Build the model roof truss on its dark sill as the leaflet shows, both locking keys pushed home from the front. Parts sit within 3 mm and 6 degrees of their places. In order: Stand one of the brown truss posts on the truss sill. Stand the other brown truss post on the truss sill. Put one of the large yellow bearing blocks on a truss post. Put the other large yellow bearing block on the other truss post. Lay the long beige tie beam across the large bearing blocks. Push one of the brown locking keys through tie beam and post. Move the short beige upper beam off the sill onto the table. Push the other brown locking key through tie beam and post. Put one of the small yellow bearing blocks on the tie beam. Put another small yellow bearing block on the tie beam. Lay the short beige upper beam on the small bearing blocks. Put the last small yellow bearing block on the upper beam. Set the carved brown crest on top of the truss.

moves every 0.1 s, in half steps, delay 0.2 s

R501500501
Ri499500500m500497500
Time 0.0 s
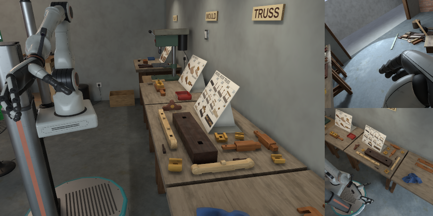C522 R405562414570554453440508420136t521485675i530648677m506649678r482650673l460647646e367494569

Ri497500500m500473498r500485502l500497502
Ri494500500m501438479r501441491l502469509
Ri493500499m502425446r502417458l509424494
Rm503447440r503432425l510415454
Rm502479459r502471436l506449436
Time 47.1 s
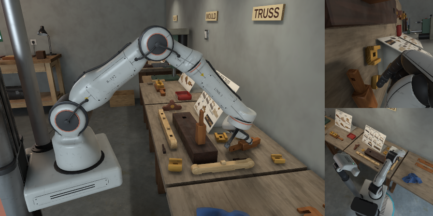C522 R595640486564571531457499590032t522530676i522604678m509562605r486557593l470555584e495524427

R509518505t499489501i499510501
R503508503t499495501i499504501
Rt500499500i500501500
hold
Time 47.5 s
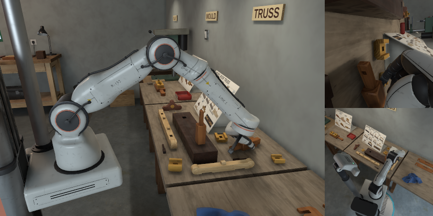C522 R599648488564571531457500590033t521529676i522604678m509562605r486557594l470556584e499531429

hold
Rt500503500i499497500
Rt500509500i499491500
Rt500512500i500488500
Rt500511500i500488500
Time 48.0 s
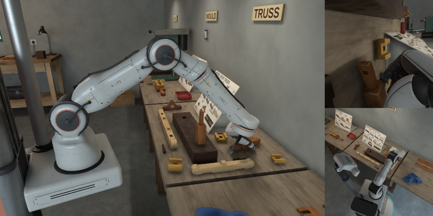C522 R599648488564571531457500590031t521530676i521603678m509562605r486557594l470556584e499530429

Rt500502500i500496499r500500499
Rt501510497i502488496m500500497r500501497l501500498
R500498500t502521494i503478493m500500495r500500496l501501496
Rt503526492i504475492r500500496
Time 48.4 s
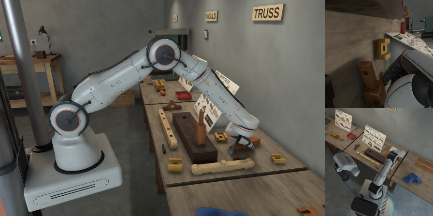C522 R599648488564571531457500590018t521538677i522593678m509562604r486557593l470556584e499530429

Rm500500495r500500496l501501496
Rt503527492i504475492m500500496r500500496l501501497
Rt502526492m500500496r500501496l500501497
Rm500500496r500501496l500501497
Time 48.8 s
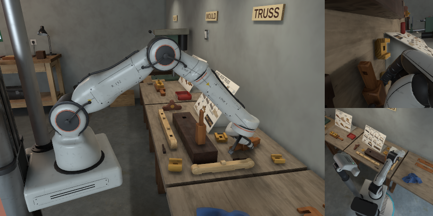C522 R599648488564571531457500590016t522540676i522593678m509562598r486557587l470557579e499531429

Rm500500496r500501496l500501497
R499494499m500500496r500501496l500501497
R499476499m500501496l500501497
R499452499r499502498
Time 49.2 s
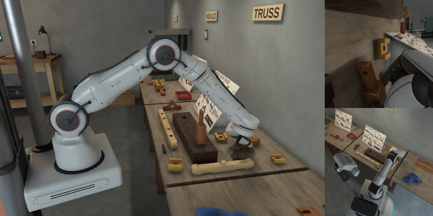C522 R599648488564571531457500590016t521540676i522593677m509562593r486558583l470558575e499531429

R496426502501500501500m500502498r499502498
R492408506503504506500
R485398513503508511500
R475396523506514517500
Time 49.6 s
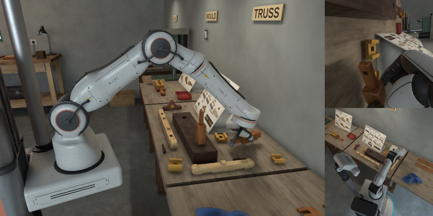C522 R598634489563571531458498591017t521540676i522593677m509564589r486560580l469559573e494523428

R467412532509518522500
R464432535512522525500
R463448534512522525500
R462454535514522526500
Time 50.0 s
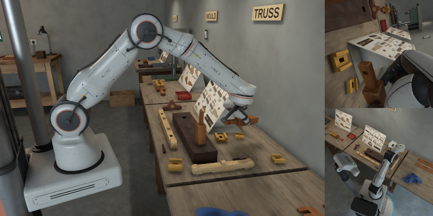C522 R593617494557577528469489594018t521540676i522593677m509564589r486560580l469559573e486514429

R462462535515524525500
R462466535515524525500
R461470532512522525500
R463472531514522526500
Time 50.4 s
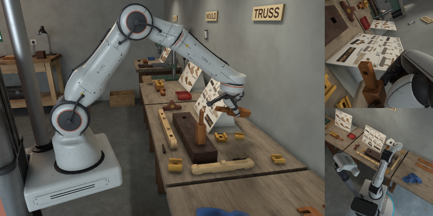C522 R583608503544585527493473596018t521540676i522593677m509564589r486560580l469559573e476506431

R461476532515522525500
R461478532515522525500
R461480532514522524500
R463482531514524524500
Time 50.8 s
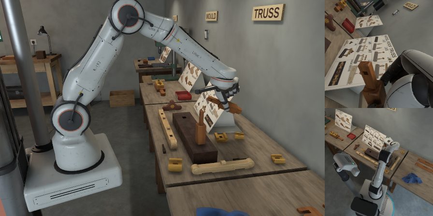C522 R574603510531590530515464592018t521540676i522593677m509564589r486560580l469559573e470502432

R461482532512522525500
R461482532514522526500
R463486531514522524500
R461486530514524524500
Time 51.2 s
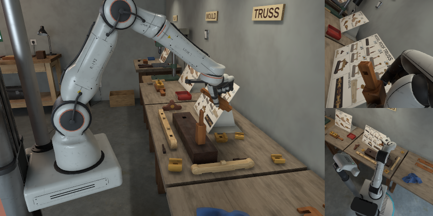C522 R567600517521592534535461585018t521540676i522593677m509564589r486560580l469559573e466499433

R460486531512524525500
R463488531512524525500
R463492531512522525500
R460490531515522525500
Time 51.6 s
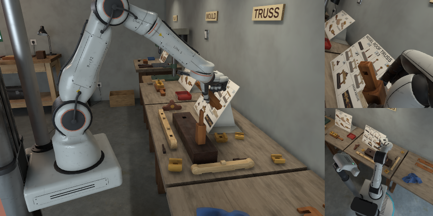C522 R557598525509591541560463571018t521540676i522593677m509564589r486560580l469559573e458496434

R461492530515524525500
R461494530512524525500
R460496531512522525500
R459498530514522526500
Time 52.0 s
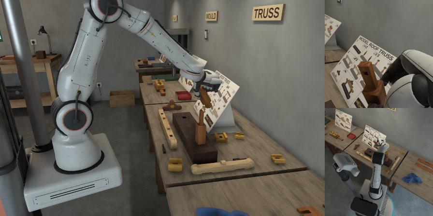C522 R549596533499587549578470555017t521540676i522593677m509564589r486560580l469559573e454494435

R460498528514524526500
R459502530514524524500
R459508530514524524500
R460512528512522525500
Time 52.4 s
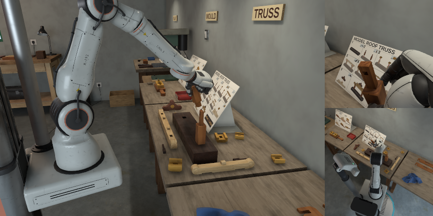C522 R540597540492580559591481537017t521540676i522593677m509564589r486560580l469559573e449493436

R463522528514522524500
R465534525512520522500
R474552516509514517500
R485558510506510508500
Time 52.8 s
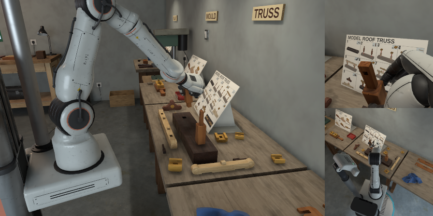C522 R531602547489573568598496520017t521540676i522593677m509564589r486560580l469559573e448494440

R492556503503506506500
R496542499501502501500
R498522496
hold
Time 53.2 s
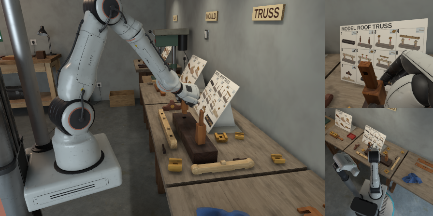C522 R529613549489570570599500516017t521540676i522593677m509564589r486560580l469559573e453497445

hold
hold
hold
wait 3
R499498499501500501500t504526492r500501499
